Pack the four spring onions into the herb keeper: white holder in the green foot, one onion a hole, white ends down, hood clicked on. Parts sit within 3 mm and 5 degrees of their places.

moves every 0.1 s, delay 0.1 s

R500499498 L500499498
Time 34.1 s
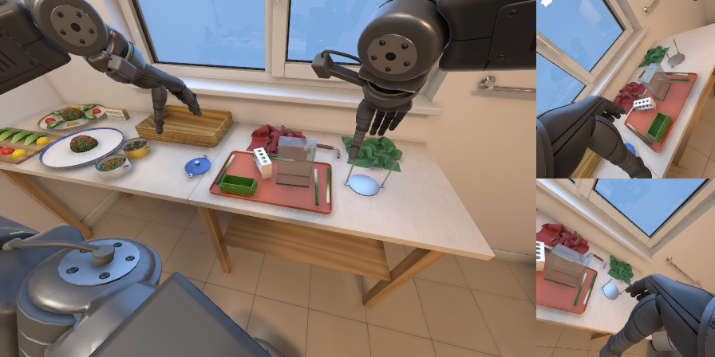C545 R544549324500600500558500582080t513490603i518589604m503590605r489590602l476588586e572493242 L453551348500600500442500418081t513510603i518411604m503410605r489410602l476412586e389529279 E535544

B500503500
B501509500
B502518500
B503528500
B503537500
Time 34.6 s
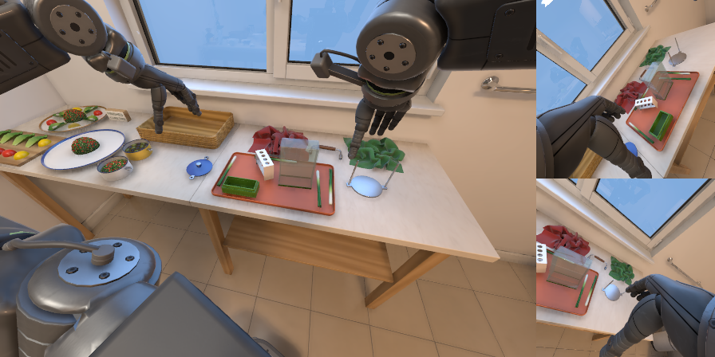C545 R543549325500600500558500582080t513490603i518589604m503590605r489590602l476588586e572493242 L453550349500600500443500418081t513510603i518411604m503410605r489410602l476412586e389529279 E535544

B504545500
B505551500
B506555500
B506558501
R501500499 B506561501
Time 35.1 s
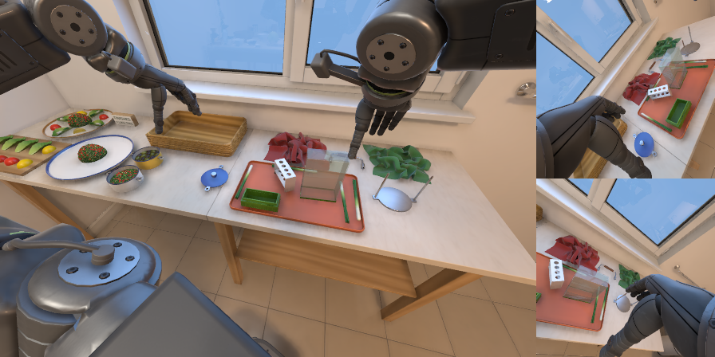C545 R543549325500600500558500582080t513490603i518589604m503590605r489590602l476588586e574493240 L453551348500600500442500418081t513510603i518411604m503410605r489410602l476412586e391529277 E535544

B506561500
B505560500
L501499498 B505557500
B505552500
B505546500
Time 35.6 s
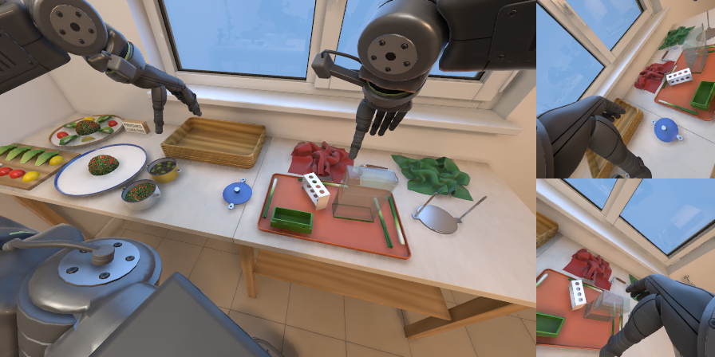C545 R544549324500600500558500582080t513490603i518589604m503590605r489590602l476588586e575493239 L453551348500600500442500418081t513510603i518411604m503410605r489410602l476412586e392529277 E535544

B504539500
B503532500
B502523500
B501513500
hold
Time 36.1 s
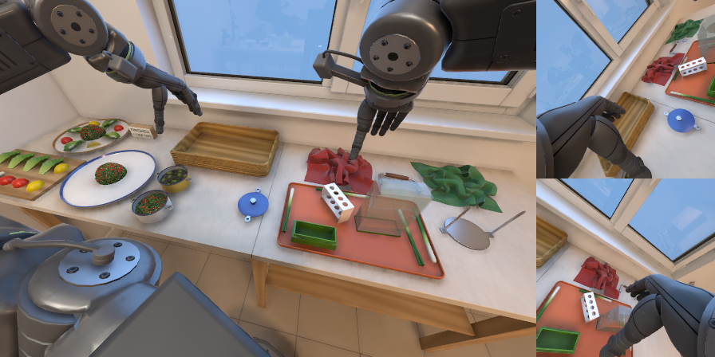C545 R544549324500600500558500582080t513490603i518589604m503590605r489590602l476588586e574493240 L453551348500600500442500418081t513510603i518411604m503410605r489410602l476412586e391529278 E535544

hold
hold
hold
hold
hold
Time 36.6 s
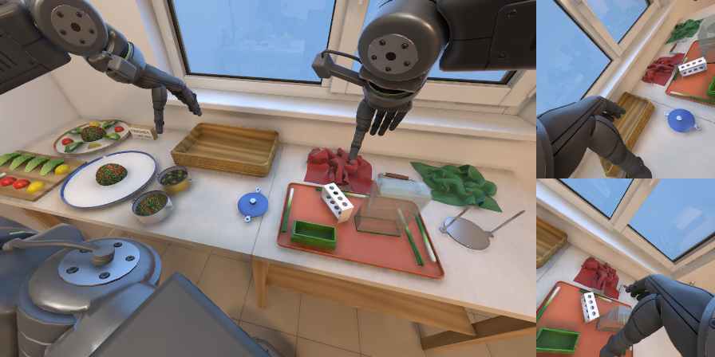C545 R543549325500600500558500582080t513490603i518589604m503590605r489590602l476588586e571493242 L453550348500600500442500418081t513510603i518411604m503410605r489410602l476412586e389529279 E535544

hold
hold
E499500
E486501
E458504
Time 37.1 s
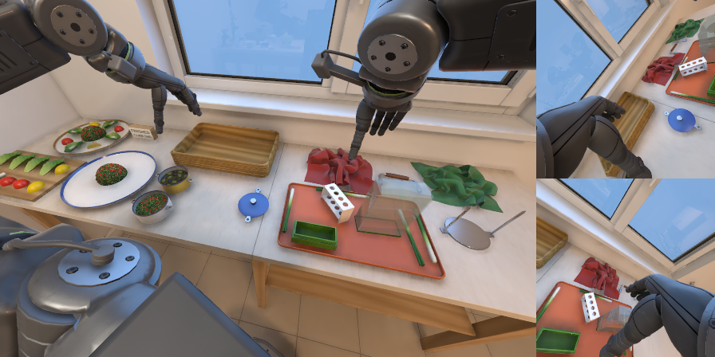C545 R543549325500600500558500582080t513490603i518589604m503590605r489590602l476588586e572493242 L453551348500600500443500418081t513510603i518411604m503410605r489410602l476412586e389529279 E534544

E424507
E396509
E385510
E393509
E421506
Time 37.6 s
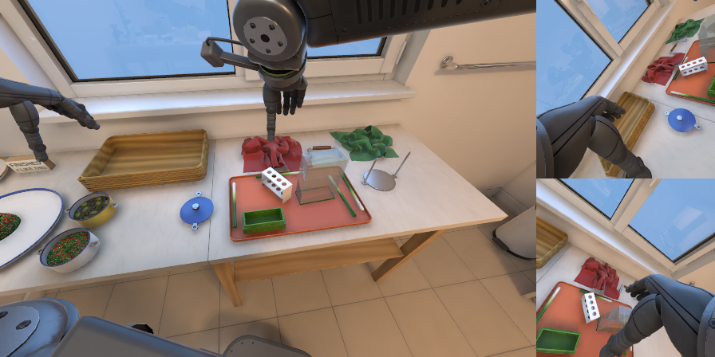C548 R499548334500600500518500598080t513490603i518589604m503590605r489590602l476588586e559492271 L407550318500600500482500402081t513510603i518411604m503410605r489410602l476412586e378528228 E510546

hold
hold
hold
hold
hold
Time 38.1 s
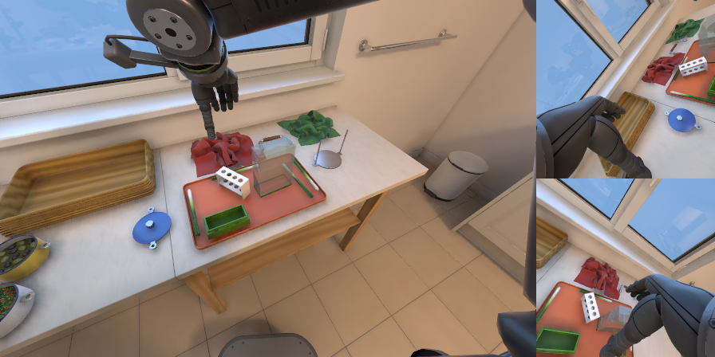C548 R476548332500600500497500600080t513490603i518589604m503590605r489590602l476588586e549492283 L390549296500600500504500400081t513510603i518411604m503410605r489410602l476412586e381528202 E497547

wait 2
Rt500499500i500501500
Rt500494498i500507497m500504498r500502499
Rt498487493i500515492m500511494r500508496l500504497
Rt500483489i500518488m500517489r500513492l499508494
Rt501485488i500514489m500516488r500514491l498514488
Ri500510492r500513490l498515486
Ri500507493m500505496
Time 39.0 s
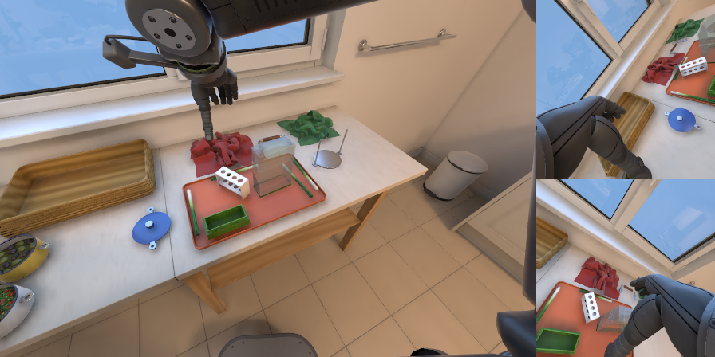C548 R476548332500600500497500600080t512472593i518606595m503606595r489602595l476595581e549492283 L390549296500600500504500400081t513510603i518411604m503410605r489410602l476412586e381528202 E497547

Ri500502497r500505496l499505494
Rr500502498
R499505500501498499500
R496514504502494497500
R491530509503488494500
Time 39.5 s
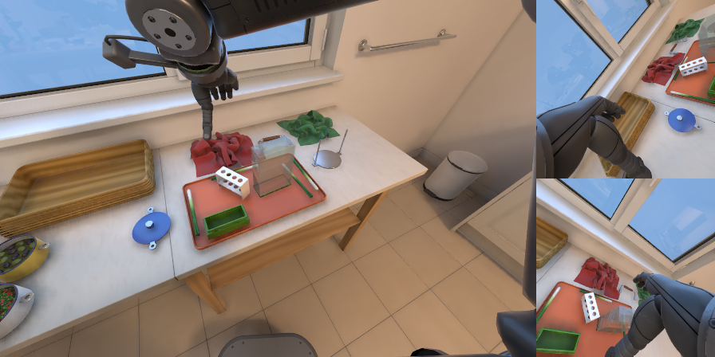C548 R476548332500600500496500600080t513469589i518610590m503611591r489611588l474606569e549492283 L390549296500600500504500400081t513510603i518411604m503410605r489410602l476412586e381528202 E497547

R486547516504481492500
R485561522504475490500e482527526
R485570525504469490500e489540535
R489573528504466491500e499553543
R494575529504465492500e508562545
